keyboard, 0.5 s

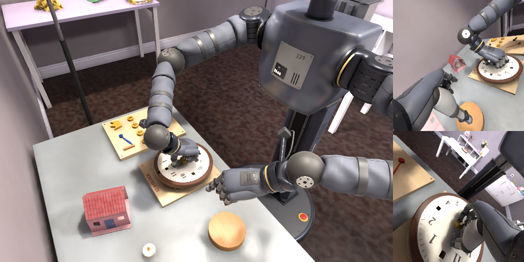R -34 695 595, 0 100 0, 76 0 66, 12, tips 17 26 106, 18 63 108, 7 43 74, -10 41 66, -21 39 59. L 92 570 390, -14 96 23, 99 16 -3, 64, tips 15 7 124, 15 -99 126, 6 -44 74, -10 -40 66, -22 -39 59. Base. Camera 726, 1 68 74, 100 -1 0

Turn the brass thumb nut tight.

R> e18 x12 thumb 0 5 -2 index 1 -6 -1 middle 0 0 -4 ring 0 0 -4 little 1 -1 -4
